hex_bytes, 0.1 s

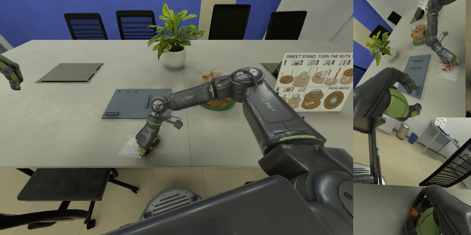R -112 509 231, 0 100 -1, -61 -1 -79, 18, tips 17 24 107, 17 70 108, 7 44 74, -10 40 66, -21 39 60. L -408 166 227, 0 100 0, -72 0 -70, 29, tips 15 -25 125, 24 -68 125, 7 -69 125, -10 -40 66, -21 -39 59. Base. Head -16 50. Camera 506, 0 77 64, 100 0 0

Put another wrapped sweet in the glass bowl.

7F97F580D80280073AE2F800800800800800800800800800800800800800800800800800800800800800B29800800800800800800800800800800800800800800800800800800800800
